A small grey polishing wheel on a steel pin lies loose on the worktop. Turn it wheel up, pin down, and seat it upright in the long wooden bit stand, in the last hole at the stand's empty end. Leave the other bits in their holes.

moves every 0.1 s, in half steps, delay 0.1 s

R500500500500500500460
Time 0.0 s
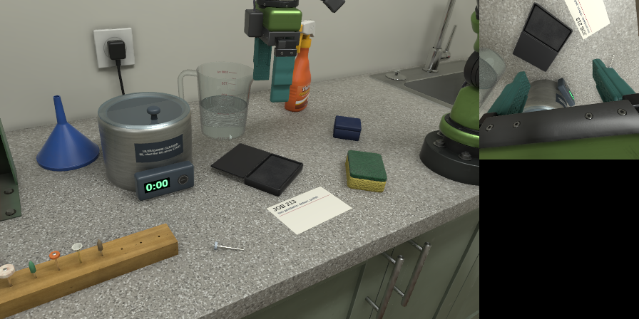C531 R514557401500600500522500403094e589486420

R500500500500496500460
R500500500500490500460
R499502498500482500460
R498504497500470500460
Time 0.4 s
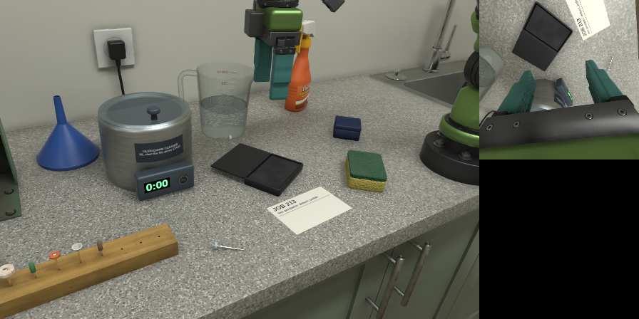C531 R514557401500600500527500404069e589486420

R495506493500458500473
R494510487500448500500
R492514481498442501500
R489518476498440501500
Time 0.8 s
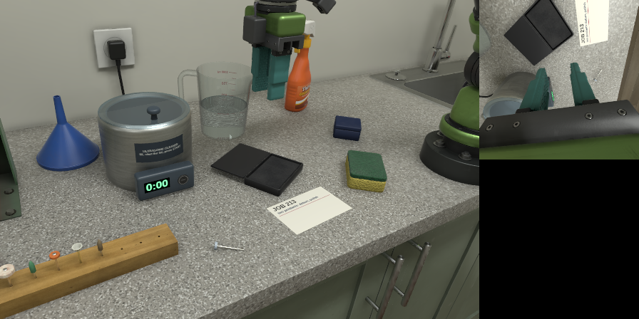C531 R513559399500600500558500419034e587487420

R487522470500442500500
R485526464500442500500
R483528461498440501500
R483530461498440501500
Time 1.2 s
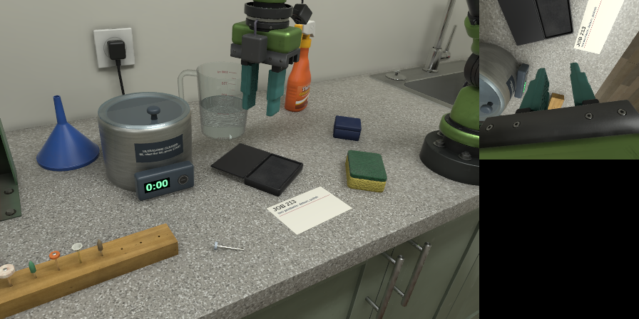C531 R510564392500600499588499452034e582490419

R480532458498442501500
R479536456498442501500
R480538453498440501500
R480538453500440500500
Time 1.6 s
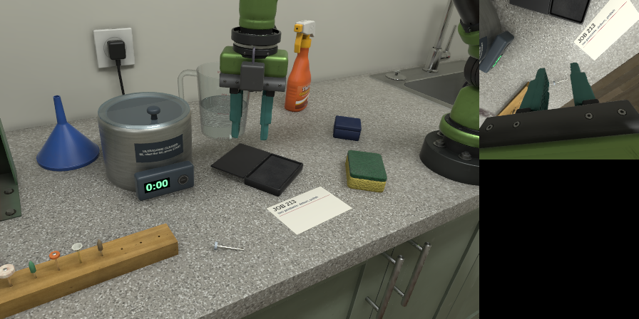C531 R506572383501600498600499495034e575496417

R480538453500442500500
R478538454498442501500
R479538456498440501500
R480540458498440501500
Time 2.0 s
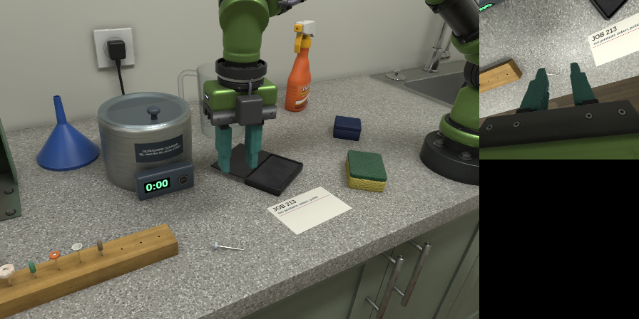C531 R501580373501600498592499540034e568506412

R482538459498442501500
R481536462500442500500
R485536464500440500500
R487534470498440501500
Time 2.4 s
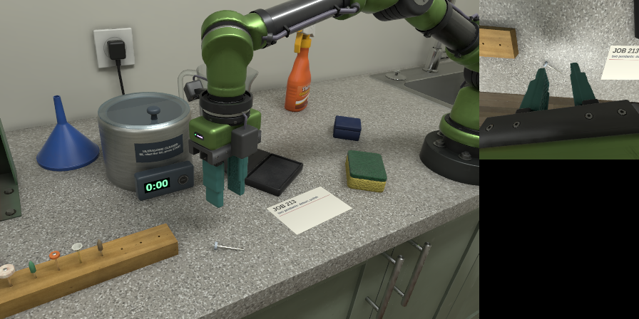C531 R498588364503600499565499576034e562518406

R489530474497442499500
R490528478499442498500
R493526483500446500500
R496520491500454500500
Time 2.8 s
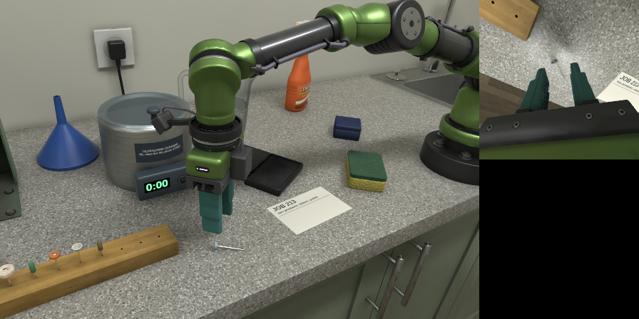C531 R495595358504600499526500596034e559529400

R499514496500466500500e494522502
R501508497500478500500e489518515
R498502501e490512517
R497498502498498501500
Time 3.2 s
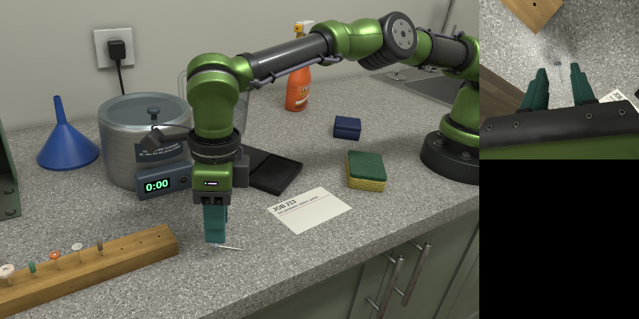C531 R495598357504600500504500600034e558535400

hold
hold
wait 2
R502506499502500499490
R501510497
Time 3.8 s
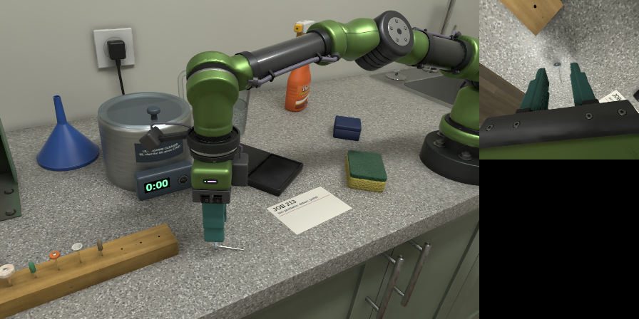C531 R495597358504600499504501600034e557535402

R501518497
R499526498
R499530498
R501526497
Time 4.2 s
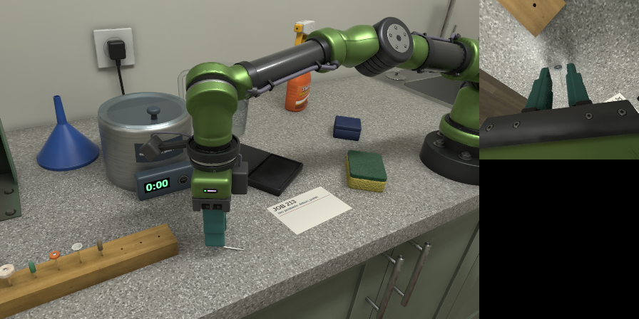C531 R495601357504600500504500600024e557538400

R499520498
R500512500
R500506500
hold
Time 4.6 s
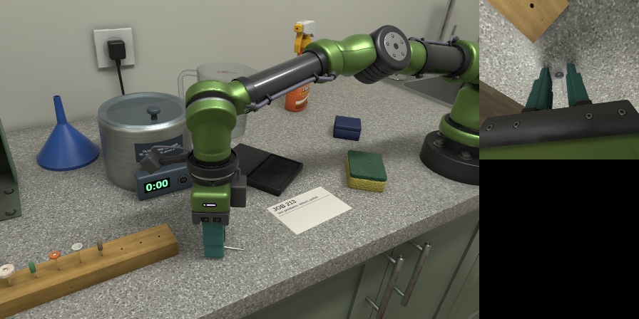C531 R495606357504600500504500600024e557540400

hold
hold
R500498500500500500483
hold
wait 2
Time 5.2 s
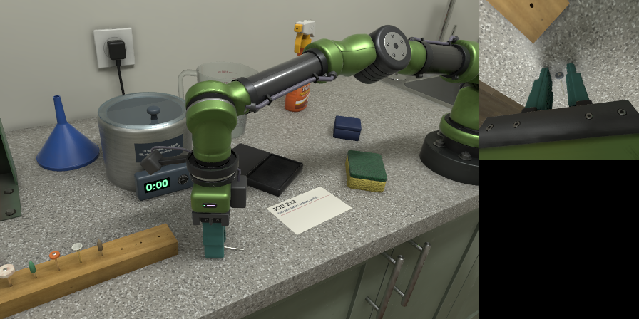C531 R495606357504600500504500600024e557540400

hold
hold
hold
hold
hold
R500500500500500500504
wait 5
R500492500
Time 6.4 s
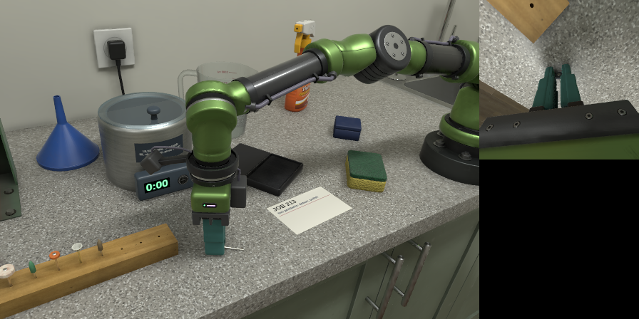C531 R495606357504600500504500600011e557540400

R497482499499500503500
R493472500500504510500
R488468501501510516500
R481464501501512523500
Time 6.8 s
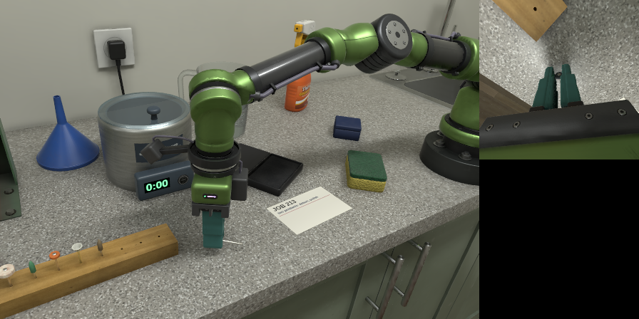C531 R494601357499600500506500600011e557536402

R472464502503514529500
R465466502504516531500
R462468502504516531500
R460472501504514531500
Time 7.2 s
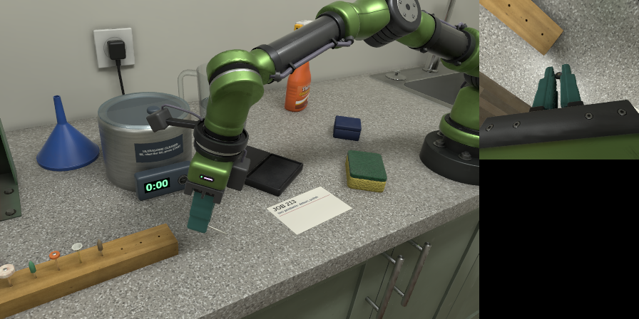C531 R487594357478597504517500599011e559526404

R456478503506514530500
R455482505509516530500
R455484502509516530500
R458490502509516530500
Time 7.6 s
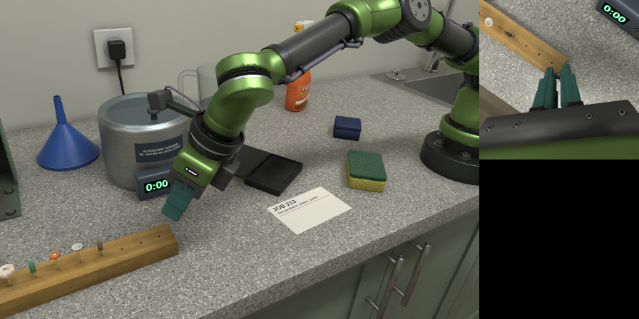C531 R478589358457589513528500596011e561524401

R463496503509516530500
R468502503510514529500
R474502501512514528500
R483506500511512524500
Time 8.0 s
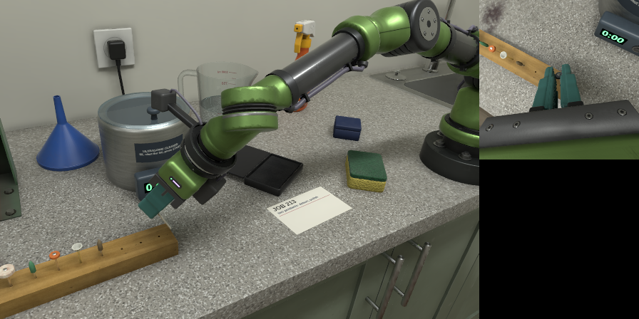C531 R470588359441577525539501592011e562529394

R490508500508510519500
R496508501506508513500
R498506501504504509500
R500504500502502503500
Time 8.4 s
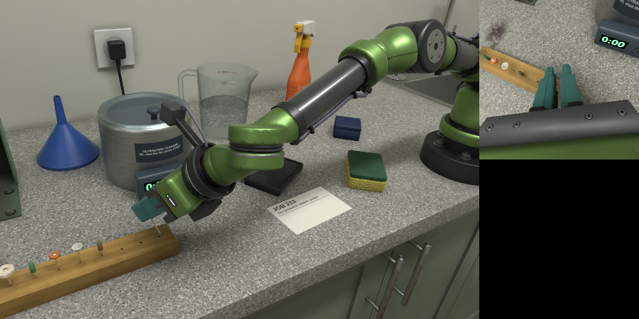C531 R468590359434567534546501589011e564534389

hold
R500500500
hold
hold
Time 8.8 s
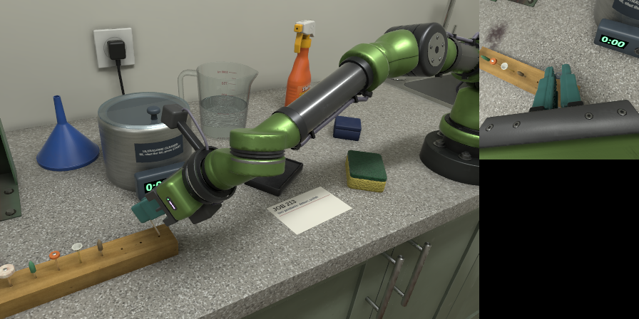C531 R468590358433566534546500589011e564535388

R498504501
R498506501e495504506
R500506500
R500506500
R500504500502500506500
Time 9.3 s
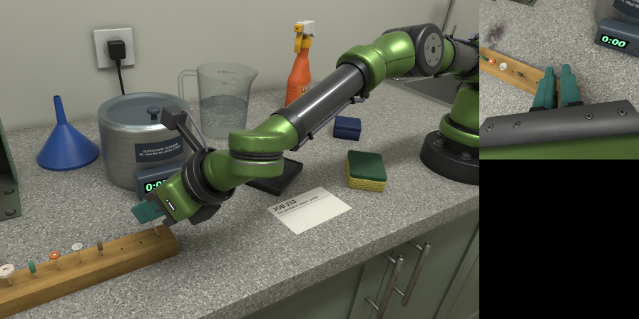C531 R468591359433566534546501589011e563536389

R502500499505500511500
R503496498509500516500
R505496497511500519500
R508496497510500522500
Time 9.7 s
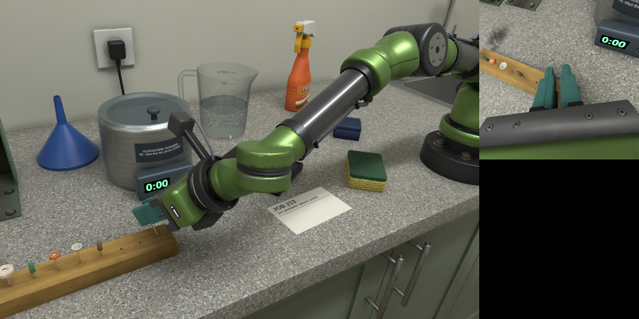C531 R468591358429560537546501589011e564535387

R509496496510500522500
R507496495510500522500
R507498495511500519500
R509500496511500519500
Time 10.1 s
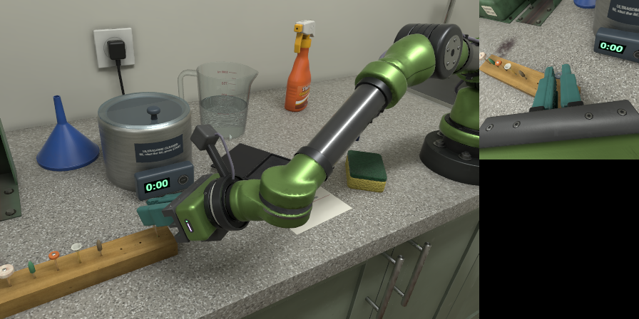C531 R470590358420544541546501589011e568534383

R508498497509500520500
R508500497511500519500
R508500497511502519500
R508502497510502518500
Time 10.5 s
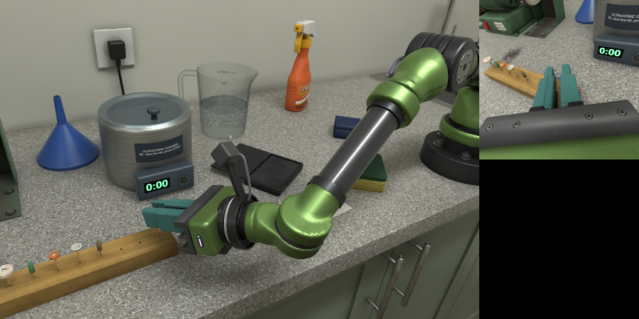C531 R471590357414528543545501589011e570537379

R507502495509500516500
R505506497505500511500
R502508499
R500510500
